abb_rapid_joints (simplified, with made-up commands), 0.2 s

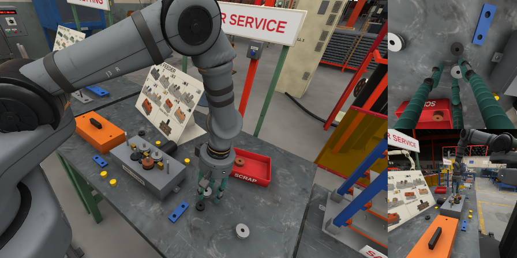R joints -34 64 59 104 -5 19 -95, 510 -91 836, 0 0 -100, -88 48 -1, 45. Torso joints 848. Base. Camera 178 -286 1385, 60 53 -60, 70 -71 7
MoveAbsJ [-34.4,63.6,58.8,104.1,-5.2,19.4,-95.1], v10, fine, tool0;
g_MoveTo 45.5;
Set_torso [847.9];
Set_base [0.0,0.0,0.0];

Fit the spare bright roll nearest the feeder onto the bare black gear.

MoveAbsJ [-34.4,63.6,57.9,104.5,-5.3,19.9,-95.1], v30, fine, tool0;
g_MoveTo 36.0;
Set_base [0.0,-0.1,0.0];
